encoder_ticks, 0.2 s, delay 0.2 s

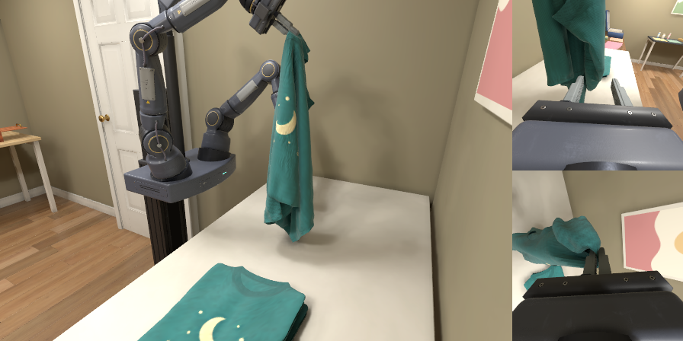R joints -54 18 -31 55 -18 65 -71, 560 -106 669, 77 14 -62, 63 -7 77, 4. L joints 0 46 -6 109 85 64 -155, 477 0 245, 17 -97 -18, -98 -18 0, 52. Torso joints 586. Base. Camera 897 -923 580, -46 82 -34, 87 49 -1
1430,2255,1691,2678,1842,2791,1245,4,2044,2567,1975,3284,3010,2779,286,52,586,0,0,2048

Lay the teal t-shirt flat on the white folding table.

1430,2255,1691,2678,1841,2791,1244,0,2008,2610,2012,3267,3068,2733,262,52,586,0,0,2048
